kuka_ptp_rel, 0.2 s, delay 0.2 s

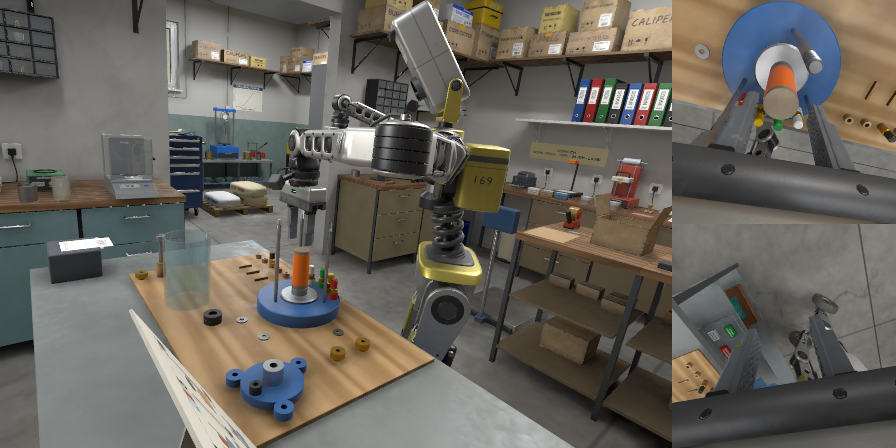R joints 107 70 -87 104 -79 107 -94, 400 -350 1151, 0 0 -100, -76 -65 0, 47. L joints 114 77 -115 126 -86 86 -79, 339 308 1038, 0 0 -100, 80 -60 0, 47. Torso joints 483. Base. Camera 109 1113 1301, 18 -95 -26, -97 -21 9

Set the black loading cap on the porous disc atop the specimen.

R: PTP_REL {A1 0.04, A2 -0.01, A3 0.02, A4 -0.02, A5 0.03, A6 0.05, A7 0.01}
L: PTP_REL {A1 1.00, A2 -0.74, A3 0.97, A4 -2.96, A5 1.53, A6 1.63, A7 5.89}
L: GRIP(52.1)
